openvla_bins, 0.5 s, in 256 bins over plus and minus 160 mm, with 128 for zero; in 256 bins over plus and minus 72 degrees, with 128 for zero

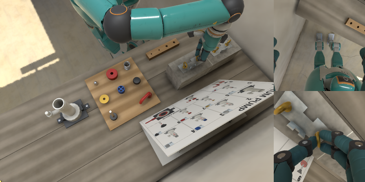R 257 -143 681, 2 35 94, 20 -92 34, 0, tips 0 -9 147, 12 8 146, -12 7 146. L 278 -471 595, 1 36 93, -60 75 -28, 126, tips 0 75 145, 12 -74 147, -12 -74 147. Camera 1568, -1 -36 -93

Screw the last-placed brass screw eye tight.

128 128 128 129 165 227 0 128 126 127 128 128 128 128 128 128 128 128 128 128 128 128 255 128 128 128 128 128 128 128 128 128
